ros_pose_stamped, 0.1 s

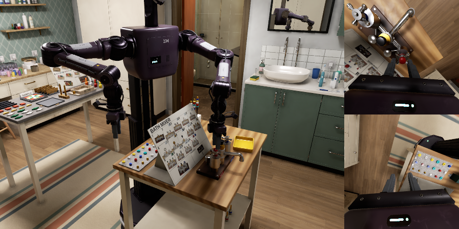R 295 -359 247, 0 0 -100, -74 67 0, 36. L 549 40 168, 0 0 -100, 92 -40 0, 32. Base. Camera 1337 -781 814, -75 53 -40, 58 81 -1
right_pose: {position: {x: 0.2952, y: -0.3592, z: 0.2467}, orientation: {x: 0.405, y: -0.914, z: 0.000, w: 0.003}}
right_gripper: {position: 0.0355}
left_pose: {position: {x: 0.5488, y: 0.0404, z: 0.1677}, orientation: {x: -0.837, y: -0.547, z: 0.000, w: 0.002}}
left_gripper: {position: 0.0325}
base: {forward: 0.0000, left: 0.0000, turn_left: 0.000}

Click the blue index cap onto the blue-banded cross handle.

right_pose: {position: {x: 0.2930, y: -0.3090, z: 0.2222}, orientation: {x: 0.435, y: -0.901, z: 0.000, w: -0.002}}
left_pose: {position: {x: 0.5294, y: 0.0660, z: 0.1801}, orientation: {x: -0.837, y: -0.547, z: 0.001, w: 0.001}}
base: {forward: -0.0001, left: 0.0000, turn_left: 0.000}
